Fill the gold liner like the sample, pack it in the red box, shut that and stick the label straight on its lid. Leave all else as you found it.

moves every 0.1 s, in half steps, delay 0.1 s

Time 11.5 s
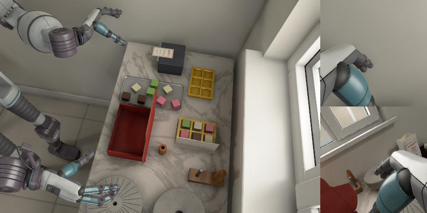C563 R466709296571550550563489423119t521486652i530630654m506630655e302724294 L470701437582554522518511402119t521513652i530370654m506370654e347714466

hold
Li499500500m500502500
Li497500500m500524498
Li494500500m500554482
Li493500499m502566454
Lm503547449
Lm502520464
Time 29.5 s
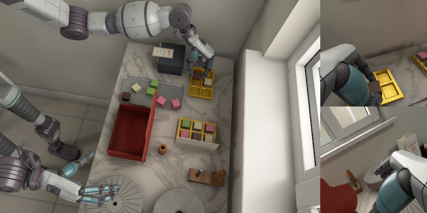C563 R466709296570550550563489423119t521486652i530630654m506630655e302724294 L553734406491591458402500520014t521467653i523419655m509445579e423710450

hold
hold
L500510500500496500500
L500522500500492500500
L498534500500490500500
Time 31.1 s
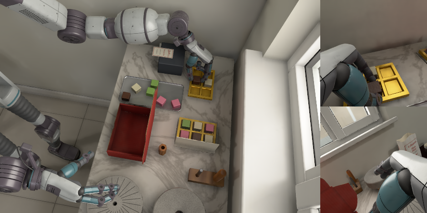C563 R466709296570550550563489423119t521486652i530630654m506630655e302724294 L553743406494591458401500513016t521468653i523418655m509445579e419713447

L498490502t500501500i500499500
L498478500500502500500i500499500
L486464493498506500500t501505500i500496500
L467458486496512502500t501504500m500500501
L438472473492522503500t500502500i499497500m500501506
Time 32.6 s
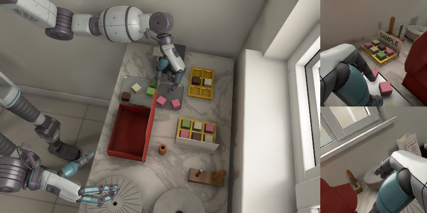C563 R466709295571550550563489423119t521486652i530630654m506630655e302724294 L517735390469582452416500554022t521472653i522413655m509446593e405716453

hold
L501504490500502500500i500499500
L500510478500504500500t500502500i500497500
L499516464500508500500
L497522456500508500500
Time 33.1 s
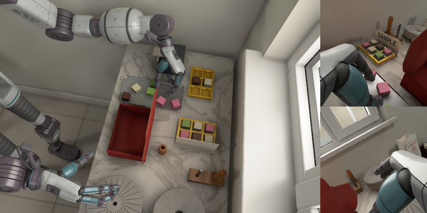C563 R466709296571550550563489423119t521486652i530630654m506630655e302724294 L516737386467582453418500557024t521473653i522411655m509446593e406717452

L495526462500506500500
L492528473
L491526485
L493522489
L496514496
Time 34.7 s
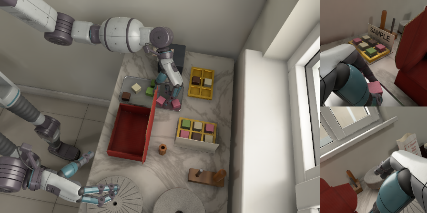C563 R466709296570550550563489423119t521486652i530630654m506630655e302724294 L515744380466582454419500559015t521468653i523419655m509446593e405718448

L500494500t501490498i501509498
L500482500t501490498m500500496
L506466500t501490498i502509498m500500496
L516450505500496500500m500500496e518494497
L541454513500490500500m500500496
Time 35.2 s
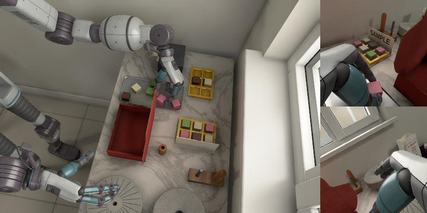C563 R466709296571550550563489423119t521486652i530630654m506630655e302724294 L516737380467582453419500558014t521467653i524419655m509446586e407718449

L577474522500480500500
L602494530500474502500m500500496
L610500530500472500500
L610500530500470498500m500500497
L610500530500470498500m500499498
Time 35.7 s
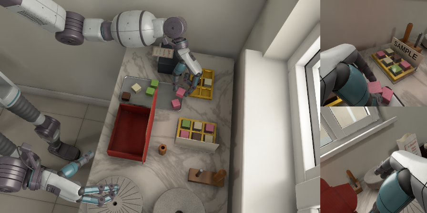C563 R466709296570550550563489423119t521486652i530630654m506630655e302724294 L541734387477582447408500540014t521467653i524419655m509446581e420713445

L604500530500472498500
L592500525502474498500m500498498
L573502519502480498500
L549502514502486498500
L525502508502492498500e511498487
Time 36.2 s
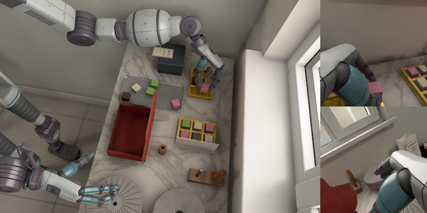C563 R466709295571550550563489423119t521486652i530630654m506630655e302724294 L562734393487582444402500522015t521467653i524419655m509444578e432708440

L510500503
L502500498500498500500
hold
hold
L500512500500496500500
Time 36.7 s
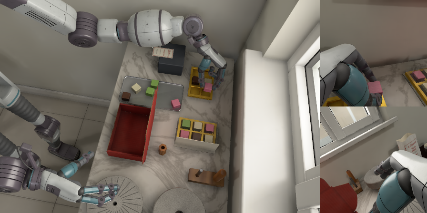C563 R466709295571550550563489423119t521486652i530630654m506630655e302724294 L564734393488582444402500520015t521467653i524419655m509444578e433708439

L502520500500492500500
L502532500500492500500
L502532500500494498500t502490498i500509497
L502530500500496500500
L500524500
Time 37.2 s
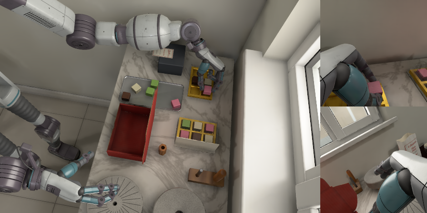C563 R466709295570550550563489423119t521486652i530630654m506630655e302724294 L564741393491582443401500515015t522467653i523419655m509444578e431710437

L502512500
L500506500
hold
hold
Lt501492499i501507499
Lt500497500i500502500
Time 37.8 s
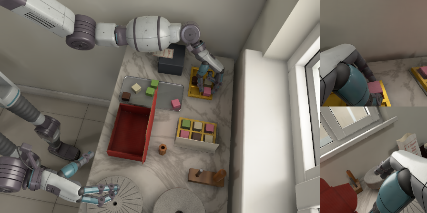C563 R466709295571550550563489423119t521486652i530630654m506630655e302724294 L564743393491582443401500514015t522467653i523419655m509444578e431710437

Lt500501500i500500499
Li500500499
Lt500501500i500499500
Lt500501499
Lt500503500i499497500
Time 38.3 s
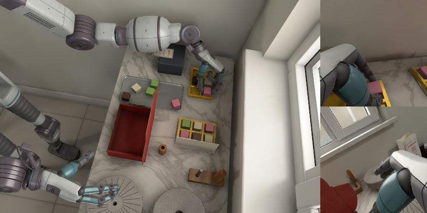C563 R466709295571550550563489423119t521486652i530630654m506630655e302724294 L564743393491582443401500514018t522469653i523417655m509444578e431710437

Lt500503500
Li500497500m500501504
Lm500502508
Lm500502509
Li500499500m500501509
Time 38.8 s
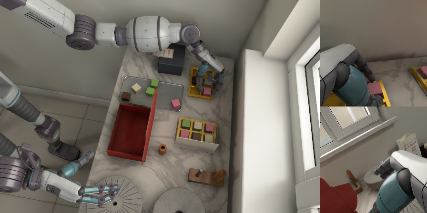C563 R466709295570550550563489423119t521486652i530630654m506630655e302724294 L564743393491582443401500514021t522471653i523414655m509446585e431710437

Lm500500506
L500490500m500500503
L498476500m499499502
L486460503504500498500
L467454506510500499500
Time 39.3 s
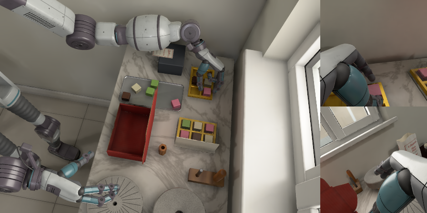C563 R466709295571550550563489423119t521486652i530630654m506630655e302724294 L563738393492582444401500514022t522471653i523413655m508446592e430710438

L435464509518500497500m500500501
L407478513526500496500
L389490516530500496500e411528542
L385488516532500496500e413522542
L385492514532502498500e417516542
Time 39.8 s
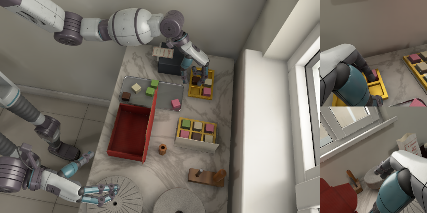C563 R466709296571550550563489423119t521486652i530630654m506630655e302724294 L541732397496593464401501513022t522472653i523413655m508446593e411716448

L387494514532502498500
L387492516532502498500
L389492516532500498500
L397494512530500498500
L413494512526502498500
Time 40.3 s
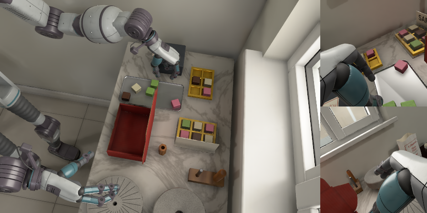C563 R466709296570550550563489423119t521486652i530630654m506630655e302724294 L512730402500600491401501513022t522472653i523413655m508446593e391718458

L439496508518502499500
L464500505512500501500
L484502503
hold
hold
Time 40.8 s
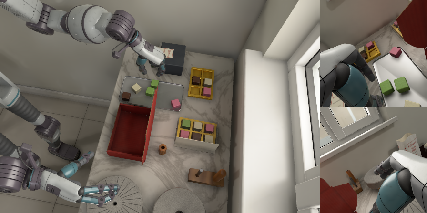C563 R466709295570550550563489423119t521486652i530630654m506630655e302724294 L503730404501600500401501513022t522472653i523413655m508446593e384717462

hold
L504508494500502502500t499502500i499498500
L509518489
L513532481500502500500t500502500
L516542477500504500500
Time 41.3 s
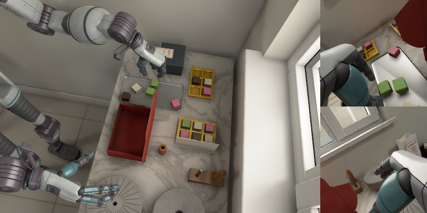C563 R466709296571550550563489423119t521486652i530630654m506630655e302724294 L505733402500600500401500514025t521473653i522411655m508446593e386718460

L511542483
L507536490
L502532496
L500524500
L500514500
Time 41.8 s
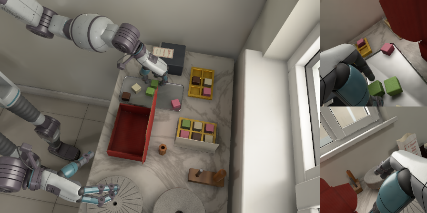C563 R466709296570550550563489423119t521486652i530630654m506630655e302724294 L506742399500600500401500516025t521474653i522411655m508446593e385719458

hold
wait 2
Lt500496500i500504500
Lt500495500i501505500
Lt500495500i501505500
Lt500496500i501505500
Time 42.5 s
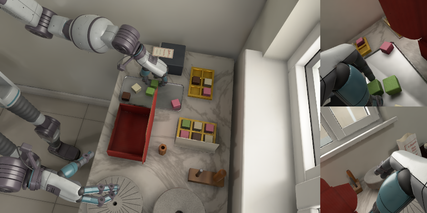C563 R466709296571550550563489423119t521486652i530630654m506630655e302724294 L506743399500600500401500516019t522470653i523415655m508446593e384719458

Lt500496500i500505500
Lt500496500i500505500
Lt500499499i500502499
Lt500496499i501505499m500500498
Lt500492498i501508498m500501496
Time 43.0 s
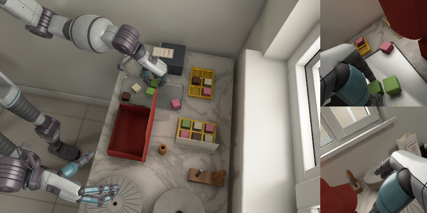C563 R466709295570550550563489423119t521486652i530630654m506630655e302724294 L506743399500600500401500516015t521468653i523418655m508446593e384719458

Lt501491498i501508498
L500494500t501490498i501509498m500500496
L500484500m500500496
L504466498m500500496
L510448495m500500496
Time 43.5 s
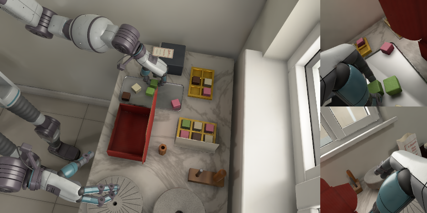C563 R466709296571550550563489423119t521486652i530630654m506630655e302724294 L506741399500600500401500516014t521467653i523419655m508446586e385719458

L535444485
L568460473m500500496
L595474469
L608482472500502500500m500499497
L611486484
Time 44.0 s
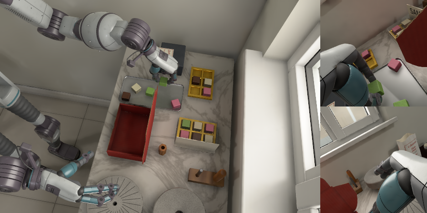C563 R466709295571550550562489423119t521486652i530630654m506630655e302724294 L522731394500600500401499516014t521467653i523419655m509446581e406717451

L610490500
L609496520m500499499
L606502538498502498500
L598508553
L589514567
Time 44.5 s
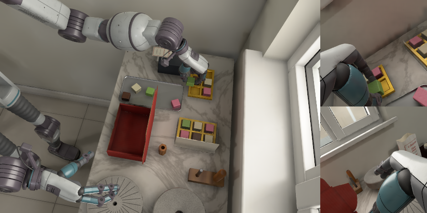C563 R466709295571550550563489423119t521486652i530630654m506630655e302724294 L550729397499600500402499518015t521467653i523419655m509444579e427709448

L577516572
L563516571
L546514558
L527512540
L514506523
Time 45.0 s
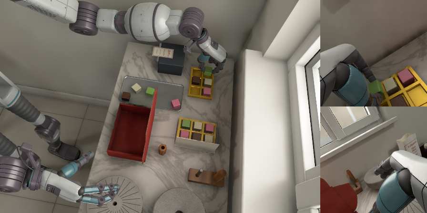C563 R466709296570550550563489423119t521486652i530630654m506630655e302724294 L566733413499600500402499518015t521467653i523419655m509444579e435703451

hold
hold
hold
L502512500500498500500
L502522500500496500500
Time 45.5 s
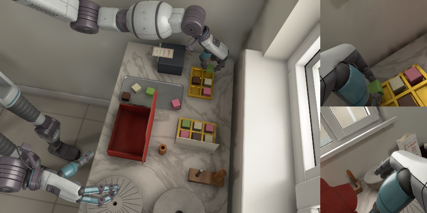C563 R466709295571550550563489423119t521486652i530630654m506630655e302724294 L568734415500600500402500518015t521467653i523419655m509444579e435703451

L502532500500494500500
L500534500500494500500
L500532500500496500500
L500526500
hold
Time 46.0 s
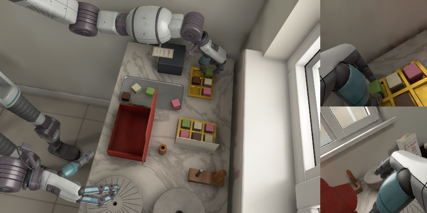C563 R466709295570550550563489423119t521486652i530630654m506630655e302724294 L568742415500600500401500514015t521467653i523419655m509444579e433705449

L500506500
hold
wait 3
Lt501495499i501505499
Lt500499500i500500501
Lt500501500i500499500
